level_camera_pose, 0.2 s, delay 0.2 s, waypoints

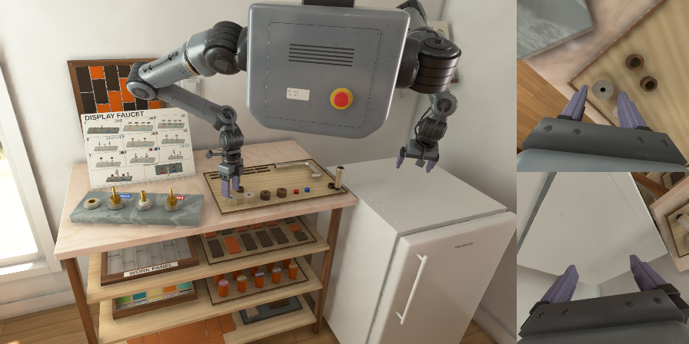R 594 578 1145, 11 88 46, -97 0 23, 94. L -75 697 1124, 0 100 0, 50 0 87, 54. Base. Camera 766, 2 48 88, 100 -4 0
R648644536511588546403500523094 L481674531500600500550500587054 B500500500

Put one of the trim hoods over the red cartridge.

R648644536510589545403500523094 L482684531500600500550500587014 B500499500
